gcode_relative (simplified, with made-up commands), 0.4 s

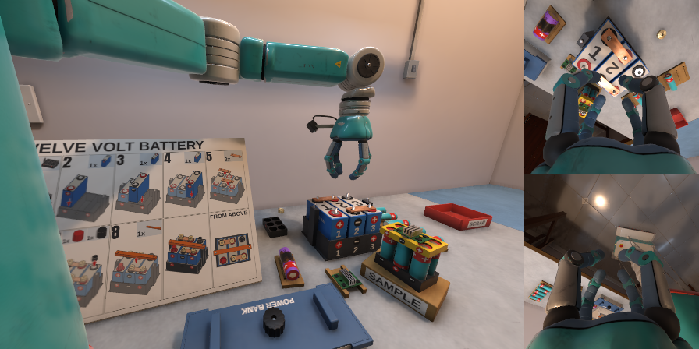R 350 -375 283, 0 0 -100, -82 58 0, 31, tips 0 -23 124, 22 0 123, 0 22 123, -22 0 123. L 563 216 186, 0 0 -100, 49 87 0, 31, tips 0 22 123, 30 0 123, 0 -22 123, -32 0 123. Base. Head 46 14. Camera 142 67 283, 67 70 -25, 72 -70 0

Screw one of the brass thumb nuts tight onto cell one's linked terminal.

T2 G91 G1 X-18.2 Y93.8 Z54.1 A-0.1 B-0.2 C10.4 S30.6
T2 M100 (index) -2.3 0.0 0.1
T2 M100 (ring) 5.1 0.0 0.1
